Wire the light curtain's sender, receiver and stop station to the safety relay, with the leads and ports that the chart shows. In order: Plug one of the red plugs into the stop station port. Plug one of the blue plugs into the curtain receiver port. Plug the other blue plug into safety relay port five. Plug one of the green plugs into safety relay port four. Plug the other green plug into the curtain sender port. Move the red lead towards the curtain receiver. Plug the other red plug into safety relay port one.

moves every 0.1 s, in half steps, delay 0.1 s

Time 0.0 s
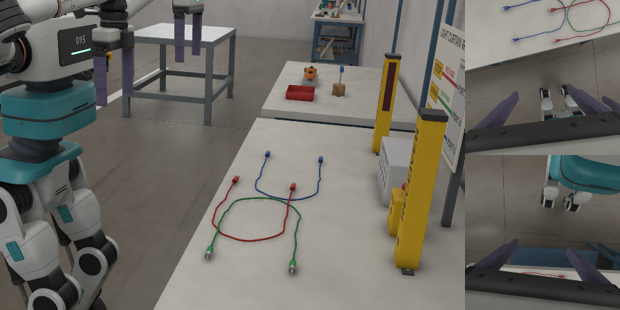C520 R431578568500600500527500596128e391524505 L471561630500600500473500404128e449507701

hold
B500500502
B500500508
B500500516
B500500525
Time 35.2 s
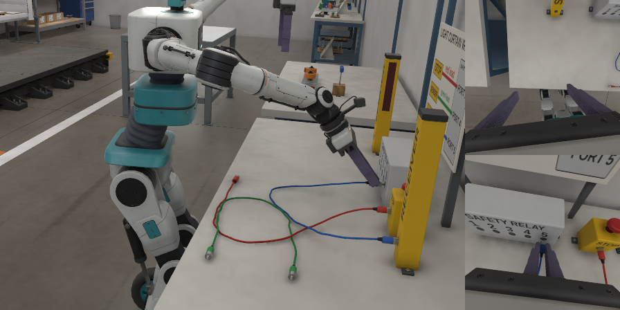C520 R601627568563577489483500401014e494552545 L546561702500600500500500400128e506507764

R522498497
R524498495
R524498495
R518498497
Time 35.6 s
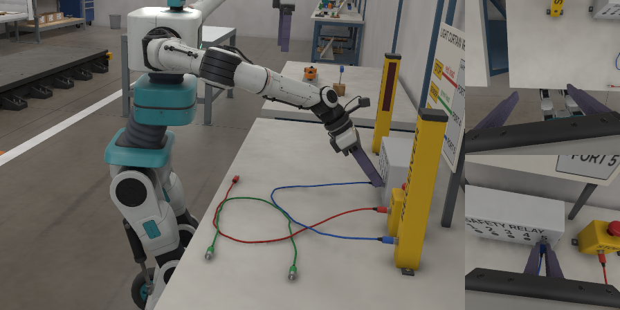C520 R603627568562578489483500401014e496551547 L546561702500600500500500400128e506507764

hold
hold
R510498498
R504498500
R500498500
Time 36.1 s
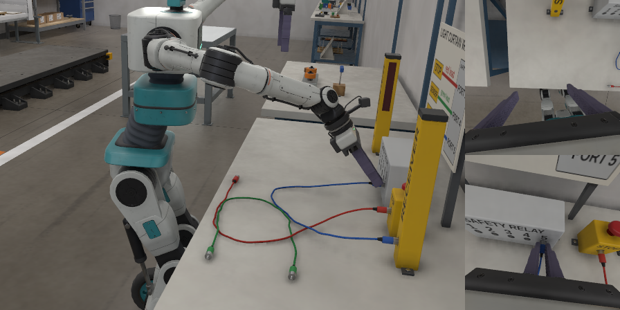C520 R603627568562578489483500401014e496552547 L546561702500600500500500400128e506507764

R498498502
hold
hold
R498498502500498500518
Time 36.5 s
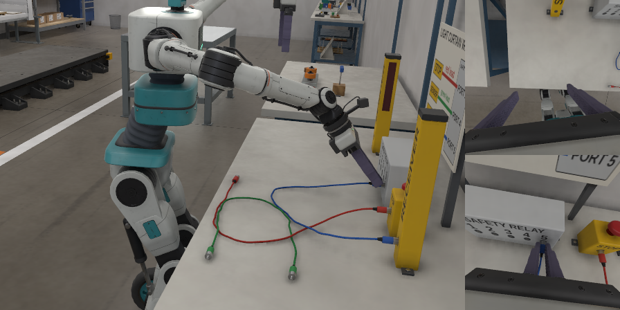C520 R603627568563577489483500401014e495552546 L547561702500600500500500400128e506507764

hold
hold
hold
hold
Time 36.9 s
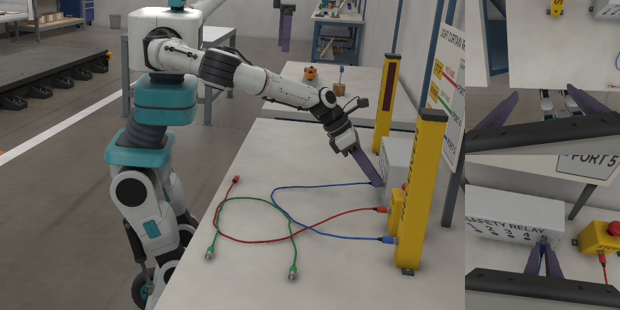C520 R603627568563577489483500401024e495552546 L547561702500600500500500400128e506507764

hold
R494494498
R484480499
R468466491500504500500
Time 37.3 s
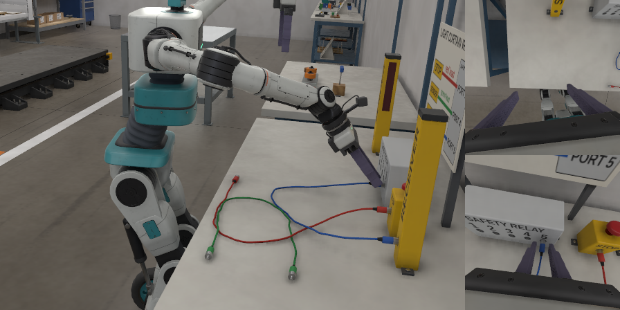C520 R602625568563577489484500401032e494552546 L547561702500600500500500400128e506507764

R449458478500510500500
R434458454500520500500
R423462427500536500500
R421472405500550500500
